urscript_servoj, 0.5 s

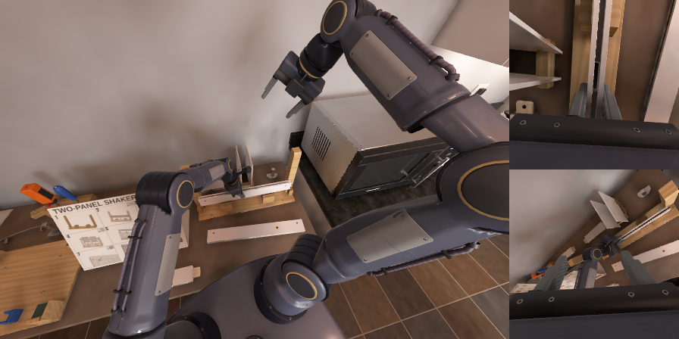R joints -22 -10 -20 80 -10 79 -134, 415 -320 1354, 50 21 -84, -63 -58 -52, 80. L joints -40 77 -8 62 12 47 104, 481 -207 883, -8 -29 -95, -96 27 0, 19. Torso joints 586. Base. Head -29 49. Camera 41 -40 1597, 58 -31 -75, -48 -88 0
servoj([-0.3901, -0.1718, -0.3482, 1.3912, -0.1688, 1.3850, -2.3388]) # right
rq_move(70) # right
servoj([-0.6901, 1.3366, -0.1463, 1.0897, 0.2011, 0.8231, 1.8167]) # left
rq_move(211) # left
set_torso([0.586])
set_base([0.000, 0.000, 0.0000])
set_head([-0.4996, 0.8502])

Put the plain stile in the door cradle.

servoj([-0.6797, 1.3617, -0.1425, 1.0822, 0.2036, 0.8042, 1.8063]) # left
rq_move(255) # left
set_base([0.000, 0.000, -0.0001])
set_head([-0.5002, 0.8489])
